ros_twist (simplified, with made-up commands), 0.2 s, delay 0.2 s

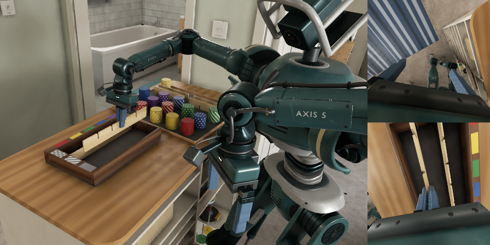R 492 -361 114, 11 10 -99, 66 -75 0, 3. L 370 259 252, 0 0 -100, 0 -100 0, 110. Base. Camera 609 661 659, -30 -84 -46, -95 31 6

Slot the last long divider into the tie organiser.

right_twist: {linear: {x: 0.001, y: 0.000, z: -0.007}, angular: {x: -0.01, y: 0.02, z: 0.02}}
right_gripper: {position: 0.000}
left_twist: {linear: {x: 0.000, y: 0.000, z: 0.000}, angular: {x: 0.00, y: 0.00, z: 0.00}}
left_gripper: {position: 0.110}
cmd_vel: {linear: {x: 0.000, y: 0.000}, angular: {z: 0.00}}
